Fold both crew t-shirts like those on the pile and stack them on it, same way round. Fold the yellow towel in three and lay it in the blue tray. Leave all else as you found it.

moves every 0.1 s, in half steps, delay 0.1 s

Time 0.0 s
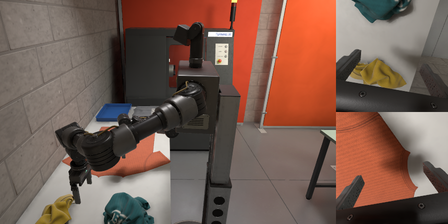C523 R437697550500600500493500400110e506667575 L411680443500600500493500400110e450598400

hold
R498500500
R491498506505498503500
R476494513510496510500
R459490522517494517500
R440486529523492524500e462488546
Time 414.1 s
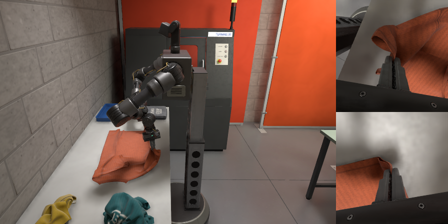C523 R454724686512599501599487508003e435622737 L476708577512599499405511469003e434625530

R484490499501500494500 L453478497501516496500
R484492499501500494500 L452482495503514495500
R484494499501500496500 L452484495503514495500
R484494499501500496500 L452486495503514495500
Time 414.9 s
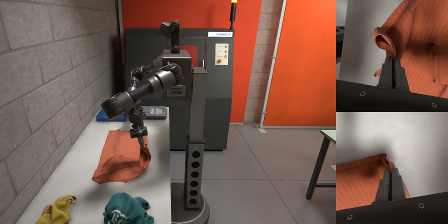C523 R447721686519598502598481507002e432618735 L458701576518598499402517489003e430611523

R482500499501500494500 L448500495503514495500
R483500497 L448502495503514495500
R481500497501500494500 L450504495503514495500e491482506
R481500497 L448506495501516496500
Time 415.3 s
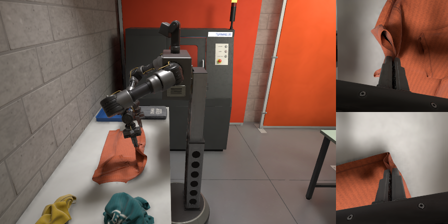C523 R444721686523597502597477507002e430617733 L448701575521598498402521498003e429608522

R482502499501500494500 L448506495501516496500
R484502501 L450508495501516496500
R484504499501500494500 L452510495503514495500
R484504499 L452516495503516495500
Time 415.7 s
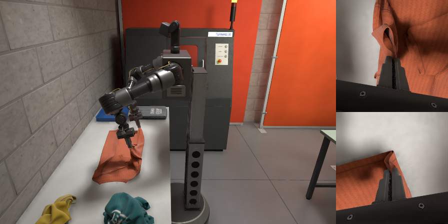C523 R440722685526597502596474507002e429617731 L438703574524597497403524509003e427605524

R483506497499500494500e491496483 L452520495503516495500
R483508497499500494500 L452524495503516495500
R484508499501500494500 L455526496503516495500
R486510501501500496500 L458528496503516495500
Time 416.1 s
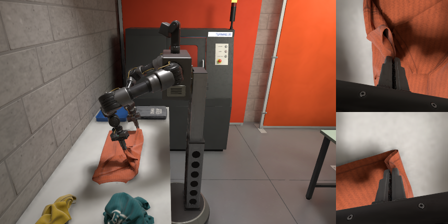C523 R437723685530596502595470507002e428616729 L429707573527596497406527519003e426605527

R486510499501500496500 L460530495503516495500
R487512498501500494500 L463534497503516495500
R487512498501500494500 L463536497503516495500
R490514500501500494500 L467540498503518495500
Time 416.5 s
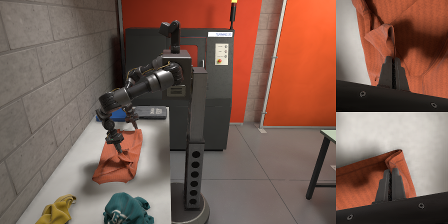C523 R434725685533594502594467507002e427617725 L422713572530595496409530529003e424608533

R490516500501500494500 L471540497505518495500
R492516500501500494500 L479544498505518493500
R494516499499500494500 L483546497505518493500
R496516499499500494500 L486546499503518495500
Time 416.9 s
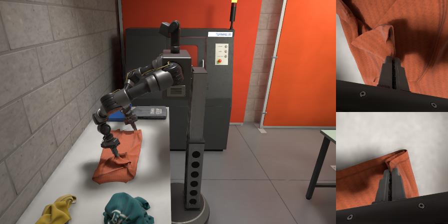C523 R433728685537593503593463507002e426619721 L416721572534594495415533541003e423612542

R496516501501500494500 L489542498503516495500
R498514500 L494536499504512497500
R500510500 L496528501502510498500
R500506500500500498500 L498518500
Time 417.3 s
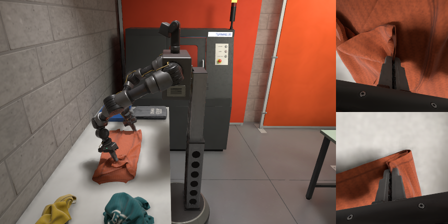C523 R432731685540592503591460507002e426621717 L415729572536593494420534549003e424618551

hold
L502500498500500500500
R502500500
hold
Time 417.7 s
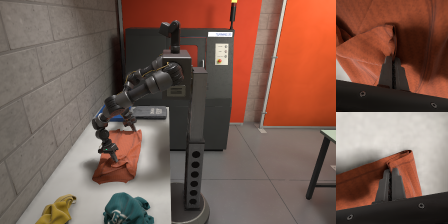C523 R432731685541591502591459507002e427622717 L414730572537593494421535550003e424620554

L500500500
hold
L500500498
R500502502 L497500493
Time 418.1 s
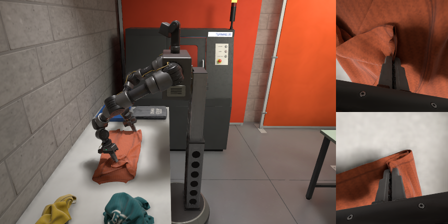C523 R432731685541591502591459507002e427622717 L414730572537593494421535550003e424620554

L496502491
R502502500
L500500498
hold
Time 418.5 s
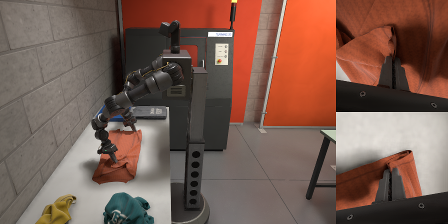C523 R432731685541591502591459507002e427622717 L414730570537593494421535550003e424620554

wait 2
R498502500500500500521 L500500500500500500523
L498500500
R496502503
L498500502
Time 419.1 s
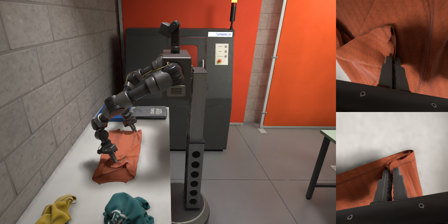C523 R432732685540591502591459507013e427622716 L414730570536593494421535550008e424620554

hold
hold
hold
hold
hold
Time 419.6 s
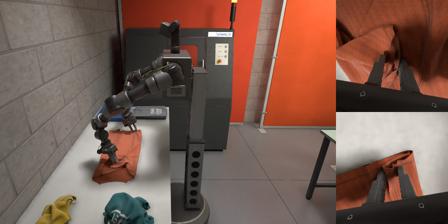C523 R431732685541591502591459507023e427622716 L413730571537593494421535550026e424620554

R492502500 L490500502
R484502499 L480500502
R477500498 L474500503
R477500498 L476500502
R477502498 L476500504
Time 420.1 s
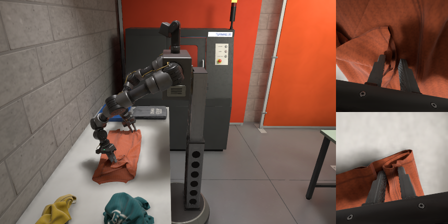C523 R429732685541591502591459507023e426622715 L411730571537593494421535550026e424621558

R482502499 L478500502
R487500498 L484500503
hold
hold
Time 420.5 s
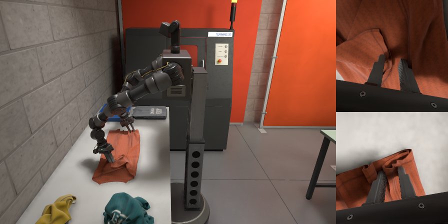C523 R426732684541591502591459507023e425622712 L407730571537593494421535550026e425622564

hold
hold
hold
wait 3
R496490501499498506500 L495490497501502504500
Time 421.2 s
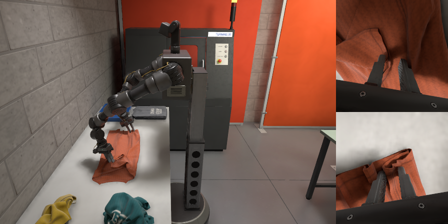C523 R425732684541591502591459507023e425622712 L406730572537593494421535550026e425622565

R493478503498494513500 L489478496503504507500
R489462504497492519500 L485462495505508513500e485458419
R489452504494490523500 L485452495505510517500
R493448507493484526500 L488440492504510520500
